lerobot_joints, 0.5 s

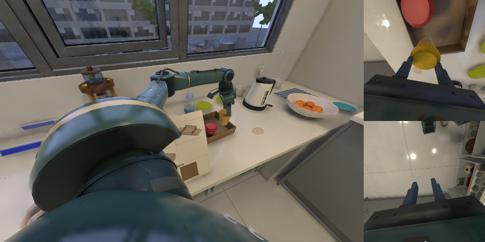R joints 98 59 -96 123 93 -88 63, 379 -228 206, 1 0 -100, 0 100 0, 34. L joints 81 59 -82 66 92 -74 -22, 576 438 162, 24 -13 -96, 48 88 0, 57. Torso joints 374. Base. Head 60 40. Camera 72 74 562, 38 66 -64, 87 -50 0
{"right_j1.pos": 97.5, "right_j2.pos": 59.4, "right_j3.pos": -95.8, "right_j4.pos": 122.7, "right_j5.pos": 93.2, "right_j6.pos": -88.4, "right_j7.pos": 63.0, "right_grip.pos": 31, "left_j1.pos": 81.1, "left_j2.pos": 58.7, "left_j3.pos": -82.4, "left_j4.pos": 66.2, "left_j5.pos": 91.8, "left_j6.pos": -73.5, "left_j7.pos": -22.1, "left_grip.pos": 51, "t1.pos": 374.3, "forward.pos": 0.0, "left.pos": 0.0, "turn_left.pos": 0.0, "pan.pos": 60.2, "tilt.pos": 40.1}

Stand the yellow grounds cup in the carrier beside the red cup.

{"right_j1.pos": 97.5, "right_j2.pos": 59.5, "right_j3.pos": -95.8, "right_j4.pos": 122.8, "right_j5.pos": 93.2, "right_j6.pos": -88.4, "right_j7.pos": 63.0, "right_grip.pos": 31, "left_j1.pos": 73.6, "left_j2.pos": 56.3, "left_j3.pos": -82.3, "left_j4.pos": 62.5, "left_j5.pos": 91.4, "left_j6.pos": -66.0, "left_j7.pos": -24.2, "left_grip.pos": 46, "t1.pos": 374.4, "forward.pos": 0.0, "left.pos": 0.0, "turn_left.pos": 0.0, "pan.pos": 60.2, "tilt.pos": 40.1}
